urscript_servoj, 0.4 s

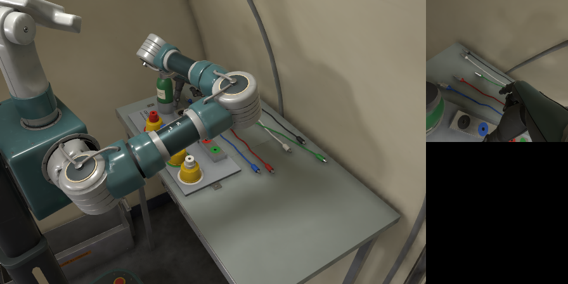R joints 104 16 -93 108 -113 100 -71, 502 58 109, 2 -2 -100, 94 -33 2, 72, tips 15 -12 123, 15 106 123, 6 43 74, -10 40 66, -22 39 59. Torso joints 624. Base. Camera -93 -688 794, 50 55 -67, 74 -67 0
servoj([1.8175, 0.2718, -1.6309, 1.8912, -1.9696, 1.7537, -1.2404])
rq_move(65)
set_thumb([0.015, -0.012, 0.123])
set_index([0.015, 0.106, 0.123])
set_middle([0.006, 0.043, 0.074])
set_ring([-0.010, 0.040, 0.066])
set_little([-0.022, 0.039, 0.059])
set_torso([0.624])
set_base([0.000, 0.000, 0.0000])

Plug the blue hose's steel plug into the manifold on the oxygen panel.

servoj([1.7748, 0.3064, -1.6154, 1.9102, -2.0361, 1.6550, -1.2036])
rq_move(112)
set_thumb([0.015, 0.000, 0.124])
set_index([0.015, 0.087, 0.125])
set_middle([0.006, 0.043, 0.075])
set_ring([-0.010, 0.040, 0.065])
set_little([-0.021, 0.039, 0.059])
